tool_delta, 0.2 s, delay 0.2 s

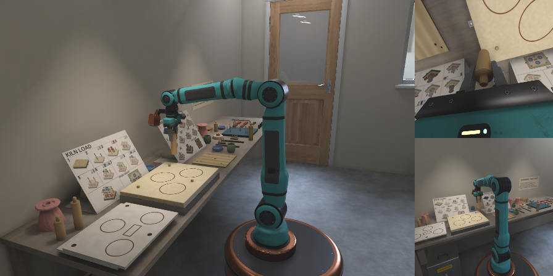R -202 438 1567, 0 100 0, -44 0 -90, 33. Base. Camera 648, -1 27 96, 100 3 0

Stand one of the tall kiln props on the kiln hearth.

R500500500500500500467 B522540500
